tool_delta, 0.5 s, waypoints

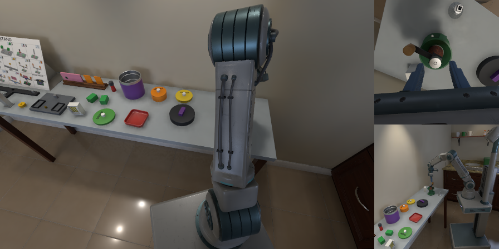R 252 501 590, 0 100 0, -93 0 -37, 46. Base. Head -15 51. Camera 1514, 0 78 63, 100 0 0

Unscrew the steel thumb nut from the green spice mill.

R482495507500500528500 B500500500 E500499
